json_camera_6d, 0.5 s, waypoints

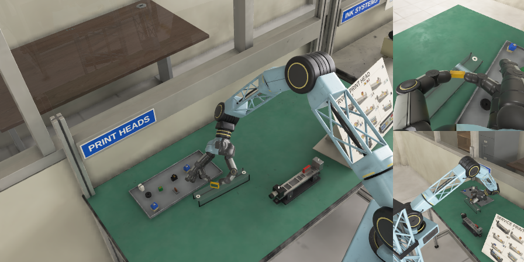R 70 201 1569, -19 97 -14, -95 -15 26, 26, tips 0 -28 159, 30 99 175, 0 22 160, -30 94 176. Base. Camera 1279, -8 -73 -68
{"arm": {"position": [0.070, 0.201, 1.569], "rotation": [-0.234, -0.180, -0.955, -0.953, -0.153, 0.262], "gripper": 0.026, "thumb": [0.000, -0.028, 0.159], "index": [0.030, 0.099, 0.175], "middle": [0.000, 0.022, 0.160], "ring": [-0.030, 0.094, 0.176]}, "base": [0.000, 0.000, 0.000]}

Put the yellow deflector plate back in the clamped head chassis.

{"arm": {"position": [0.070, 0.201, 1.569], "rotation": [-0.234, -0.180, -0.956, -0.953, -0.154, 0.262], "gripper": 0.039, "thumb": [0.000, -0.034, 0.158], "index": [0.030, 0.113, 0.166], "middle": [0.000, 0.031, 0.160], "ring": [-0.030, 0.110, 0.167]}, "base": [0.000, 0.000, 0.000]}
